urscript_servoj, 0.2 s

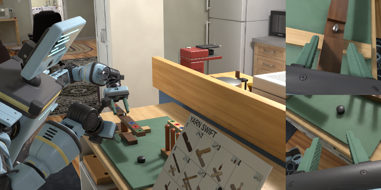R joints 89 64 -33 123 -73 72 -15, 460 -201 176, 26 72 -65, 94 -35 0, 44. L joints 130 87 -91 127 -60 52 -34, 437 264 117, 30 -69 -66, -92 -40 1, 50. Torso joints 346. Base. Camera 664 -1414 682, -7 96 -28, 100 6 -3
servoj([1.5597, 1.1202, -0.5765, 2.1541, -1.2773, 1.2579, -0.2532]) # right
rq_move(153) # right
servoj([2.2623, 1.5150, -1.5922, 2.2129, -1.0527, 0.9162, -0.5873]) # left
rq_move(140) # left
set_torso([0.346])
set_base([0.000, 0.000, 0.0000])

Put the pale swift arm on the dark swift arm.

servoj([1.5596, 1.1194, -0.5770, 2.1523, -1.2776, 1.2582, -0.2546]) # right
servoj([2.2902, 1.4873, -1.5546, 2.1759, -1.0410, 0.9849, -0.5569]) # left
set_base([0.000, 0.000, 0.0001])
